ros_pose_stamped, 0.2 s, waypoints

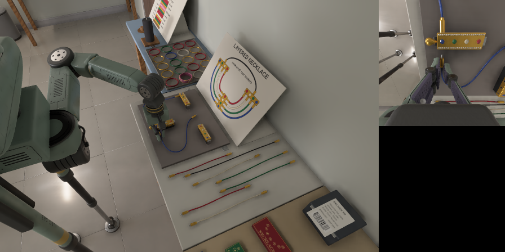R 523 97 849, 0 -3 -100, 100 3 -1, 7. Base. Camera 441 -496 1593, 21 61 -77, 94 -35 -2
pose: {position: {x: 0.5233, y: 0.0973, z: 0.8486}, orientation: {x: 0.697, y: 0.717, z: -0.012, w: 0.009}}
gripper: {position: 0.0074}
base: {forward: 0.0000, left: 0.0000, turn_left: 0.000}

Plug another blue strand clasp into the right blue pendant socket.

pose: {position: {x: 0.5235, y: 0.1039, z: 0.8469}, orientation: {x: 0.697, y: 0.717, z: -0.011, w: 0.008}}
gripper: {position: 0.0000}
base: {forward: 0.0001, left: 0.0000, turn_left: 0.000}
